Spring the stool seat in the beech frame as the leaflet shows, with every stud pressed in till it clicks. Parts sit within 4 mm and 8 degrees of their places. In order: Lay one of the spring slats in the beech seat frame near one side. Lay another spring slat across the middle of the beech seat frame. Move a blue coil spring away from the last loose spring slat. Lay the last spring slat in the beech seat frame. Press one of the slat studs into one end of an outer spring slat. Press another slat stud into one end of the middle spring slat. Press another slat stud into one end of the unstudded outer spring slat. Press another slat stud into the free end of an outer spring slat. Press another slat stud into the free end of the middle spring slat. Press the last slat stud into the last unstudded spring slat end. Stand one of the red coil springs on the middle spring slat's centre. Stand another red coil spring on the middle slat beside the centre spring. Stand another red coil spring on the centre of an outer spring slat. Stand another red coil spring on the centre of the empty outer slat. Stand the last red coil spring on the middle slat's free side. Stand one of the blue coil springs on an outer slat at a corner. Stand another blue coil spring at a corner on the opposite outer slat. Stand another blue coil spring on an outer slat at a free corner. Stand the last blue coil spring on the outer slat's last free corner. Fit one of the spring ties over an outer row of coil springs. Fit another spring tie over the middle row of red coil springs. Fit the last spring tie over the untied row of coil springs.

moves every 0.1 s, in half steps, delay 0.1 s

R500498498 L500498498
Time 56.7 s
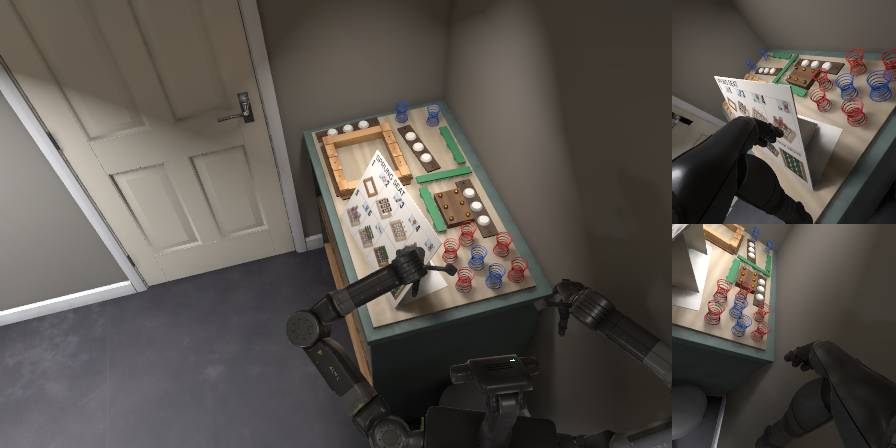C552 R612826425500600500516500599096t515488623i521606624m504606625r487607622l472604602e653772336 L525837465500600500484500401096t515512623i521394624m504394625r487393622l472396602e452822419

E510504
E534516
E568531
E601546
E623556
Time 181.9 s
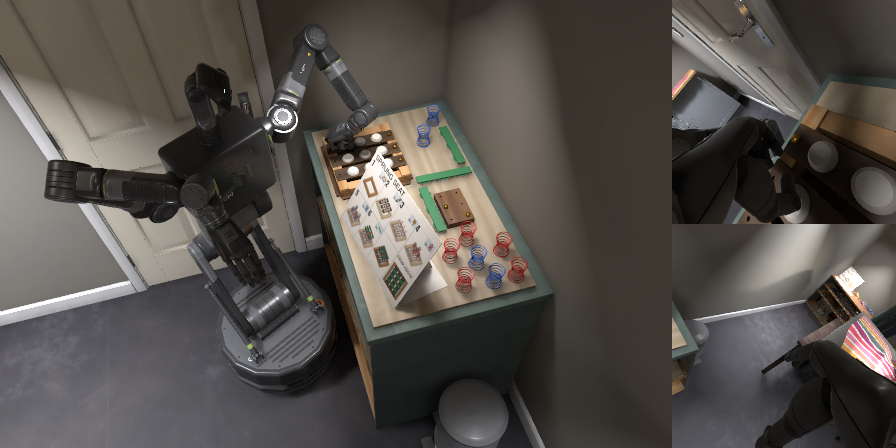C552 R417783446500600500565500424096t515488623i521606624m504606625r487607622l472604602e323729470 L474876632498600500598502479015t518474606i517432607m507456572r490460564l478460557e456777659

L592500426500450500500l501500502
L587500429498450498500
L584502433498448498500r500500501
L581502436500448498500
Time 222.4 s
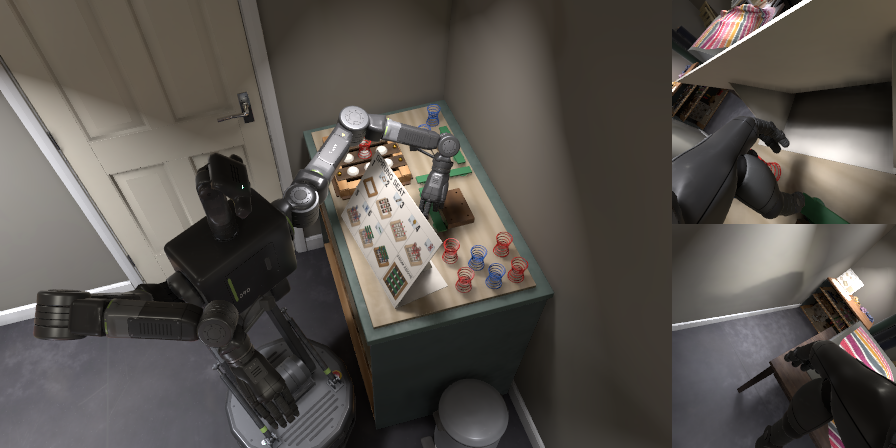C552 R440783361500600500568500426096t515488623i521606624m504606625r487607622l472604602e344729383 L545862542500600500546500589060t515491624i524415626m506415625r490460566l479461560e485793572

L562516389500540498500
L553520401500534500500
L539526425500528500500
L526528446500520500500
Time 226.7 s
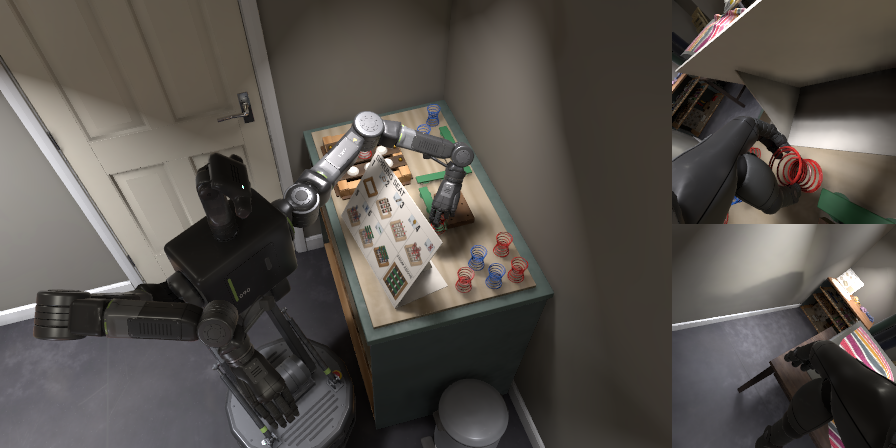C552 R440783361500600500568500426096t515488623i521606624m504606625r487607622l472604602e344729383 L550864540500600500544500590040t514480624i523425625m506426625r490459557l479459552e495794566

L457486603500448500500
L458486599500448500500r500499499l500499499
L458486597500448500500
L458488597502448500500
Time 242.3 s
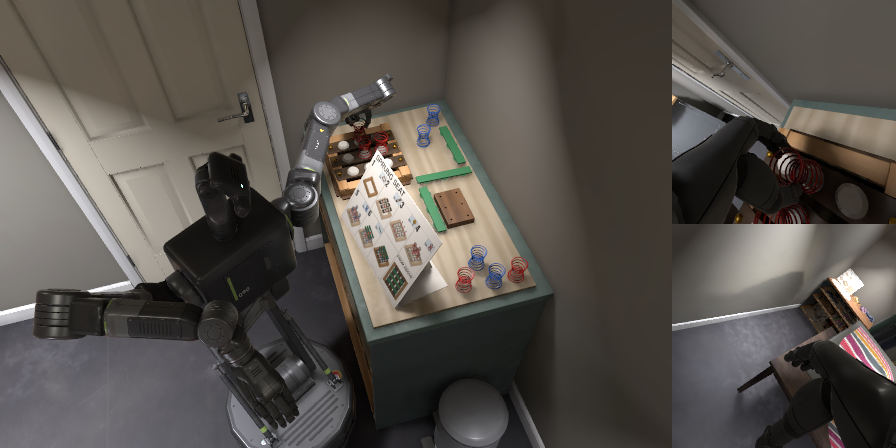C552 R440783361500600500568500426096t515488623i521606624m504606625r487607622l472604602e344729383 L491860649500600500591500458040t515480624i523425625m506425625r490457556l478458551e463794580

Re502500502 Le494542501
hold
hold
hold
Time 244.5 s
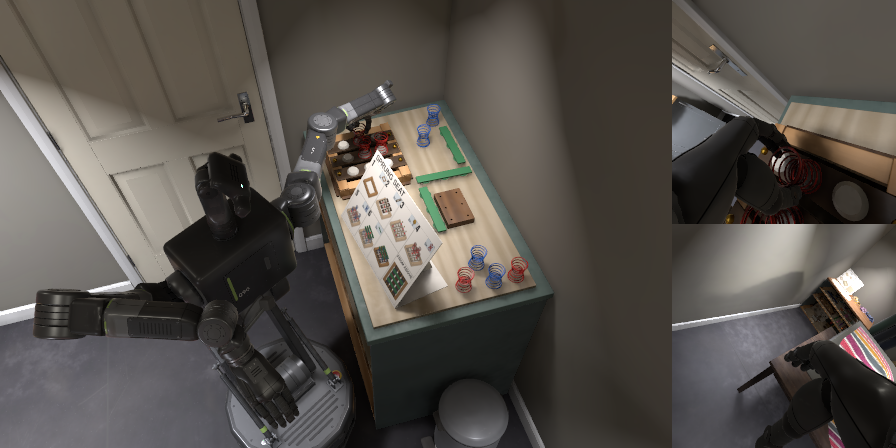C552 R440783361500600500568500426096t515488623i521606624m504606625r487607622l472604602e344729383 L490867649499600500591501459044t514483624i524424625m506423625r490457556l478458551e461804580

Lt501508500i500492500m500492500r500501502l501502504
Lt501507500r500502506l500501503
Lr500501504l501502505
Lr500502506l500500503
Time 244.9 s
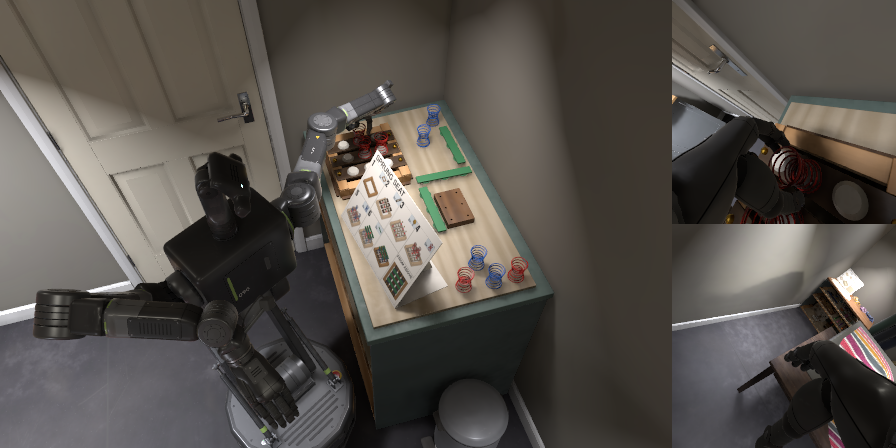C552 R440783361500600500568500426096t515488623i521606624m504606625r487607622l472604602e344729383 L490867649499600500591501459060t514490624i524416625m506416625r490459560l478459554e461804580

Lr500501505l500500503
Ll500500502
L501492496r500500502
L501488496
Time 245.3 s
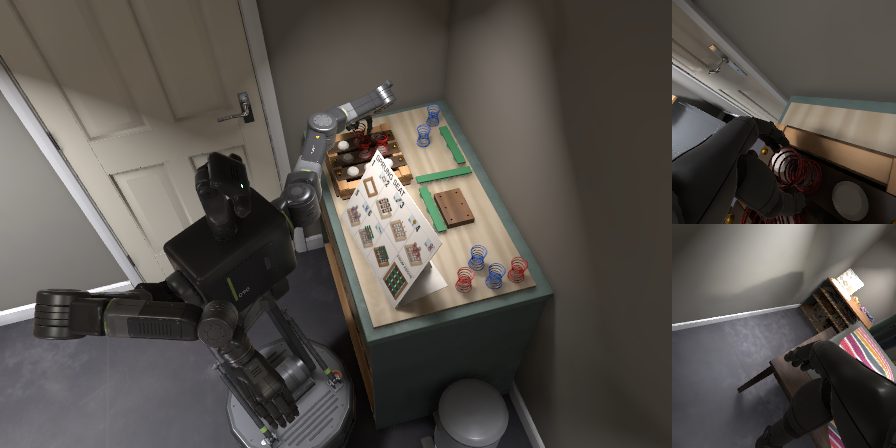C552 R440783361500600500568500426096t515488623i521606624m504606625r487607622l472604602e344729383 L490867649499600500591501459061t515491624i524415625m506415625r490460565l478460558e461804580

L503472497l501500501
L505456495500502500500
L522438482500504500500
L538430465500506500500l500501501
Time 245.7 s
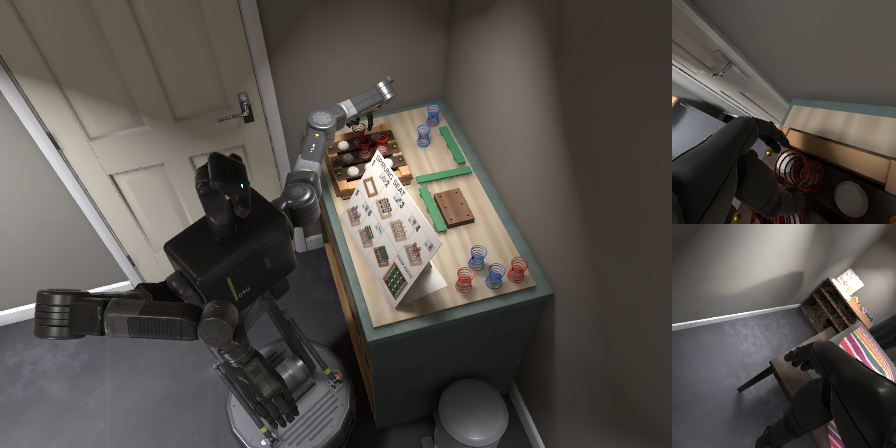C552 R440783361500600500568500426096t515488623i521606624m504606625r487607622l472604602e344729383 L491861649499600500591501458061t515492624i524415625m506415625r490460566l479460559e461802580

L557432437500510500500
L565438412502512502500e494454501
L565448393502514502500e497430497
L562458387502514502500e510412490
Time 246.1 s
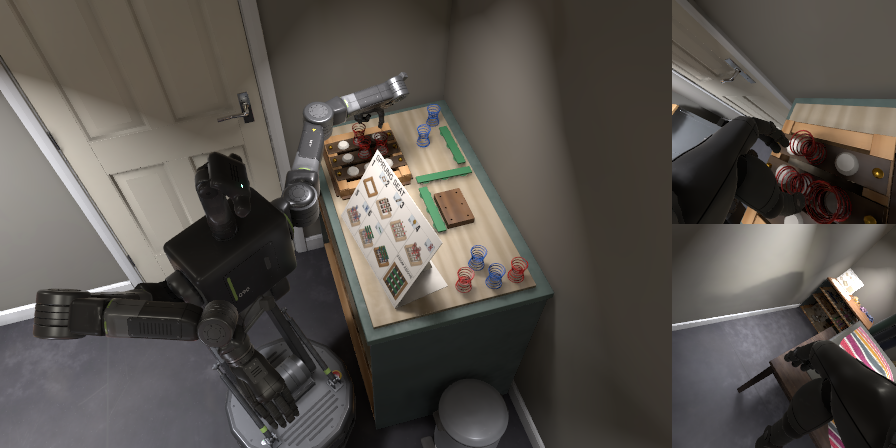C552 R440783361500600500568500426096t515488623i521606624m504606625r487607622l472604602e344729383 L502848636498600501587502452061t515492624i524415625m506415625r490460566l478461560e459794581

L559468382499514504500e525406481
L560474376499516504500e541406472
L558476376501516504500e549406462
L556478377502516502500e552422460
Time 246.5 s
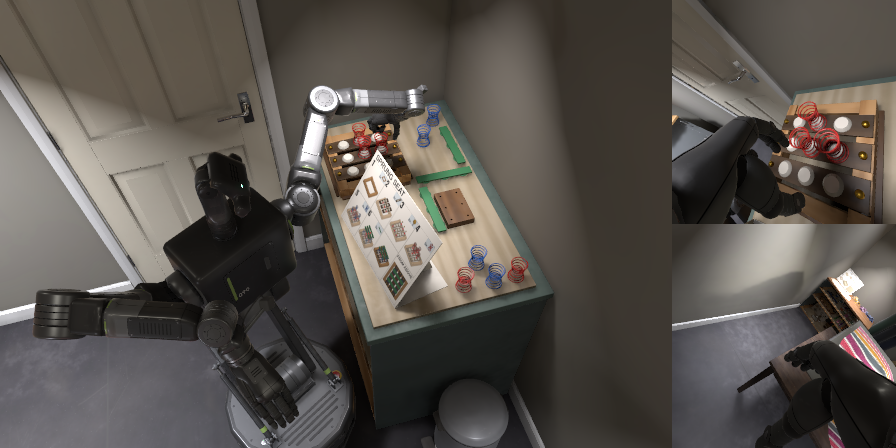C552 R440783361500600500568500426096t515488623i521606624m504606625r487607622l472604602e344729383 L514842613496600503582505443061t515492624i524415625m506415625r490460566l478461560e463776578

L554478377500516502500e552438460
L554476379500516502500e552450460
L554472377500518502500e555452455
L554470377500518500500e554454451
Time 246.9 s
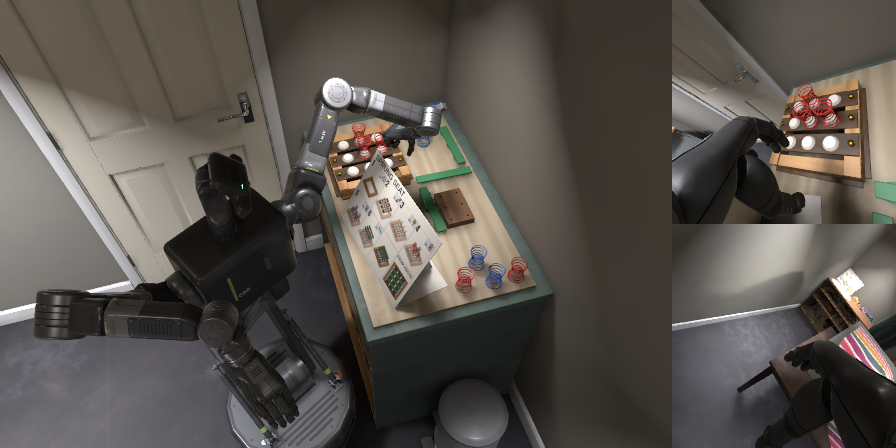C552 R440783361500600500568500426096t515488623i521606624m504606625r487607622l472604602e344729383 L525838590495600505575507434061t515492624i524415625m506415625r490460566l478461560e473762570

L552468378498518500500e553456446
L552468376498518500500e552456440
L550466378497518497500e551458436
L550464378497518497500e546464439
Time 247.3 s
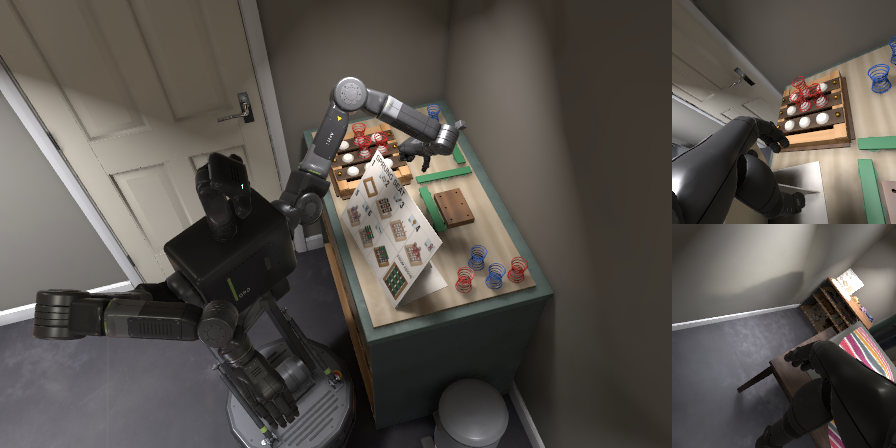C552 R440783361500600500568500426096t515488623i521606624m504606625r487607622l472604602e344729383 L535832566495600506566508425061t515492624i524415625m506415625r490460566l478461560e484753559

L549462382495518497500e541468437
L549460382493518496500e539480445
L547458381491518494500e532474438
L547456381491518494500e531474435
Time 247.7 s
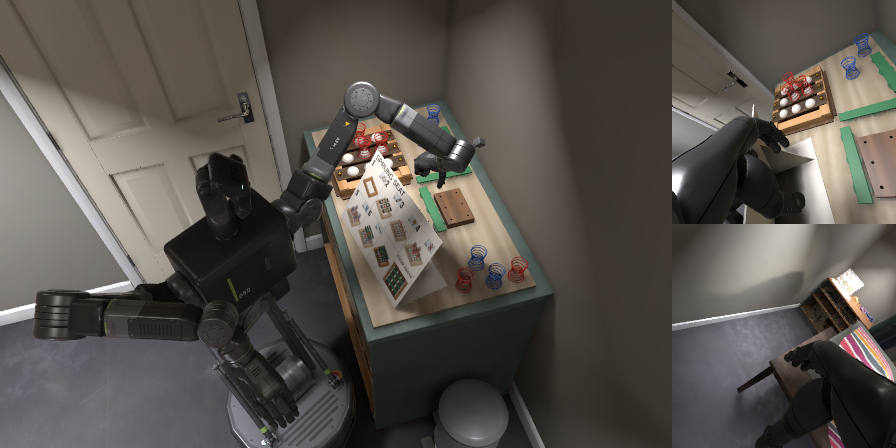C552 R440783361500600500568500426096t515488623i521606624m504606625r487607622l472604602e344729383 L545825542497600503556504417061t515492624i524415625m506415625r490460566l478461560e493747546

L547460379491518494500e533482436
L548468377489518493500e537496443
L547486379487518493500e540504441
L547506381487518493500
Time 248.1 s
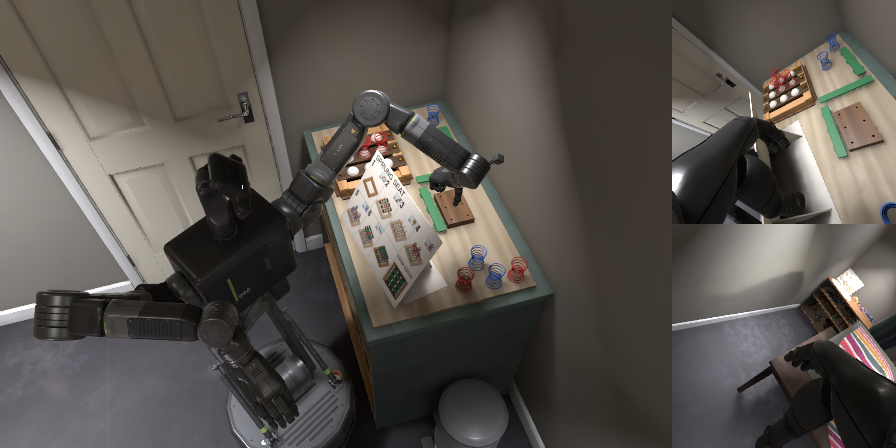C552 R440783361500600500568500426096t515488623i521606624m504606625r487607622l472604602e344729383 L554818519501600497545497411061t515492624i524415625m506415625r490460566l478461560e500744534

L545538389487516493500
L539564400487516495500
L532590421487516495500
L526606438489514495500
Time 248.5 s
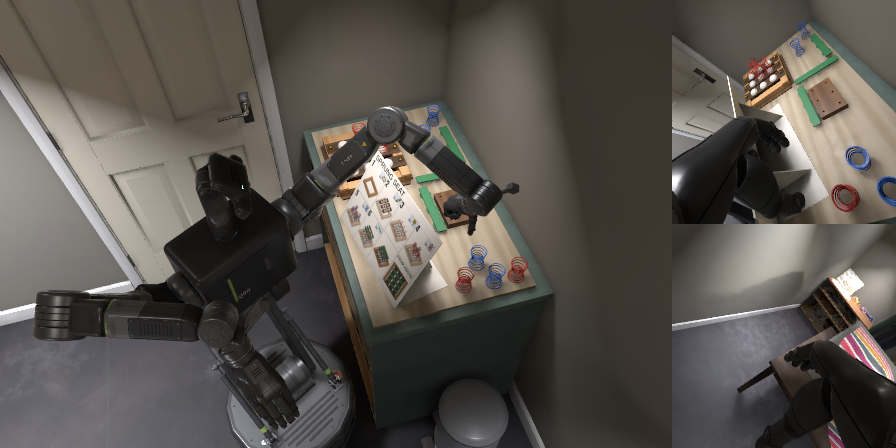C552 R440783361500600500568500426096t515488623i521606624m504606625r487607622l472604602e344729383 L562828497503599490535489407061t515492624i524415625m506415625r490460566l478461560e509747521

L518618457491512496500
L513622470491512496500
L508618483491510496500
L504606491495508497500
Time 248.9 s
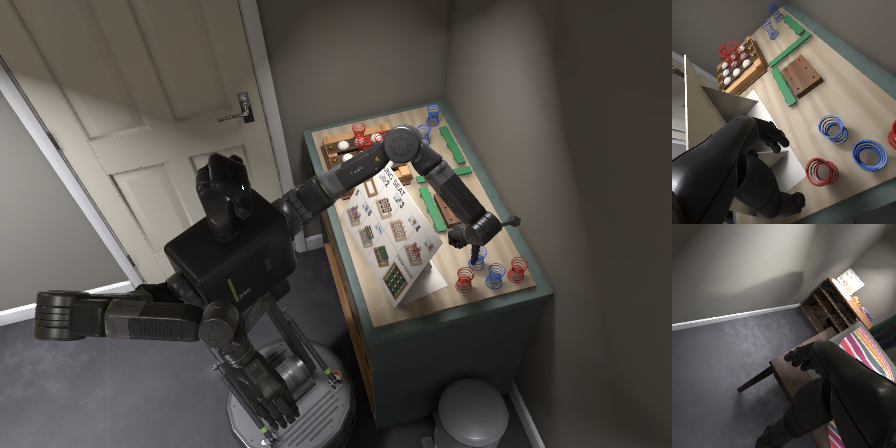C552 R440783361500600500568500426096t515488623i521606624m504606625r487607622l472604602e344729383 L566851489503599484526483405061t515492624i524415625m506415625r490460566l478461560e518757514

L503592495497506497500
L500572498497506497500
L500542500
hold
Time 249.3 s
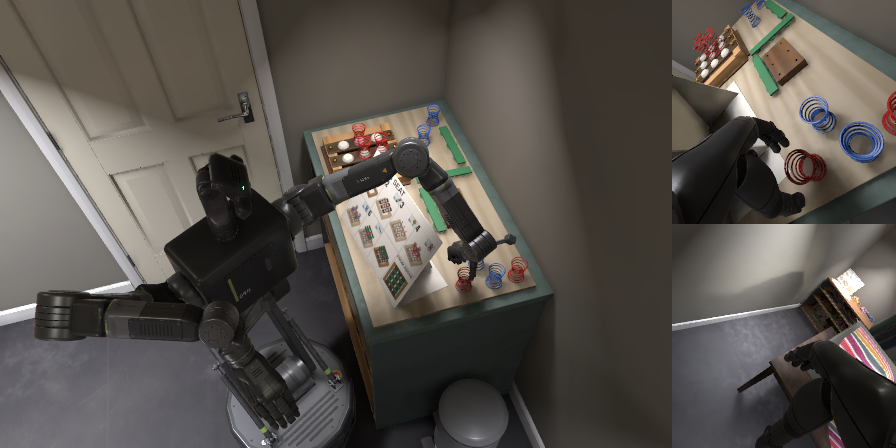C552 R440783361500600500568500426096t515488623i521606624m504606625r487607622l472604602e344729383 L566869488504598481522481404061t515492624i524415625m506415625r490460566l478461560e523767511

hold
L498496500
hold
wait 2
L498498502
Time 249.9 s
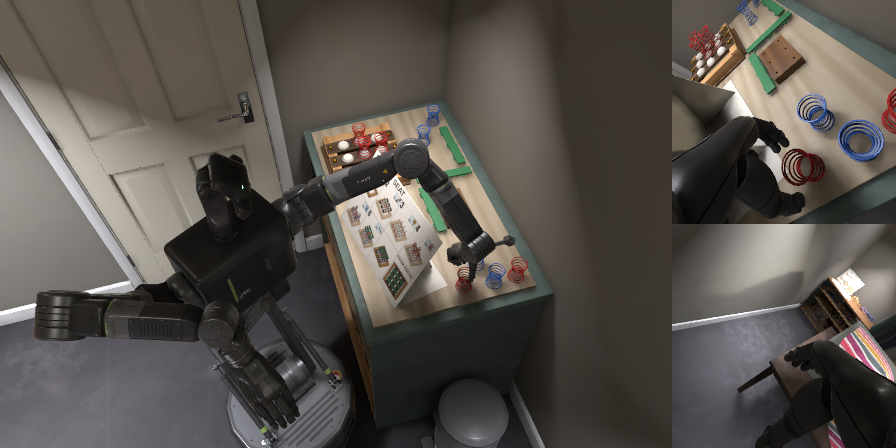C552 R440783361500600500568500426096t515488623i521606624m504606625r487607622l472604602e344729383 L567870488504598481522480404061t515492624i524415625m506415625r490460566l478461560e524768511

hold
hold
hold
L500512500
L502528500
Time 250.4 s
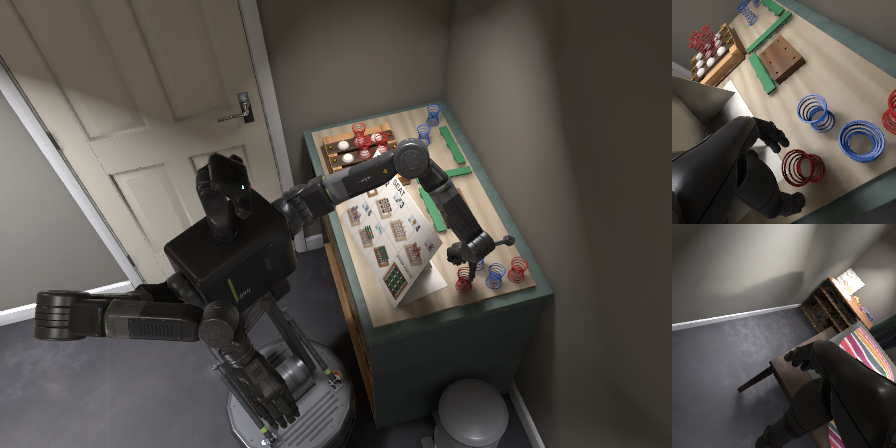C552 R440783361500600500568500426096t515488623i521606624m504606625r487607622l472604602e344729383 L567870488504598481522480404061t515492624i524415625m506415625r490460566l478461560e523768511

L502534500500498498500
L500528500
L498520500
L498514500
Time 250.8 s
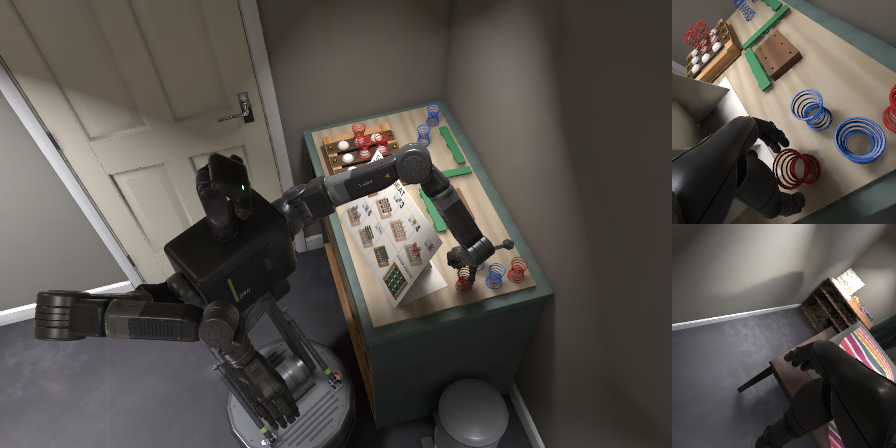C552 R440783361500600500568500426096t515488623i521606624m504606625r487607622l472604602e344729383 L567875489505598481522480405061t515492624i524415625m506415625r490460566l478461560e525771509

hold
hold
hold
hold
Lt500497500i500503500m500503500
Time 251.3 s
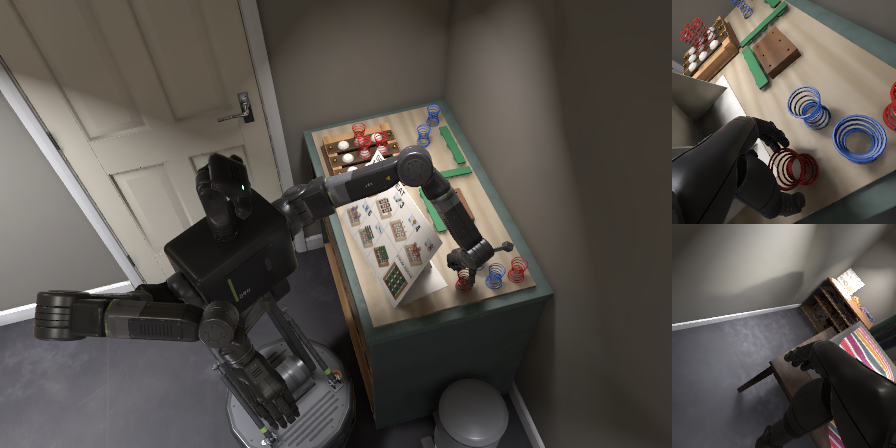C552 R440783361500600500568500426096t515488623i521606624m504606625r487607622l472604602e344729383 L567878489505598481522480405061t515492624i524415625m506415625r490460566l478461560e525773508

Lt500492500i500508500m500508500
Lt500488500i500512500m500512500
Lt500499500i500501500m500501500
Lt501494499i500502499m500502499r500500499l500500499
Lt501489498i499504499m500504498r500500497l501500497
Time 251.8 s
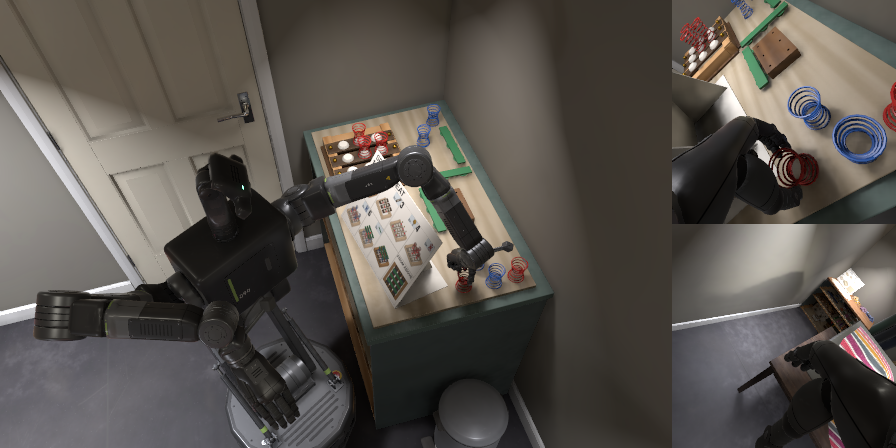C552 R440783361500600500568500426096t515488623i521606624m504606625r487607622l472604602e344729383 L567878489505598481522480405045t515484625i524424626m506424625r490460566l478461560e525773508

Lt501485498i499508499m500508499
L498496500m500507499r500500497l501499497
L498488500t501488498i499508499m500508499r500500497l501499497
L498470500e493480503
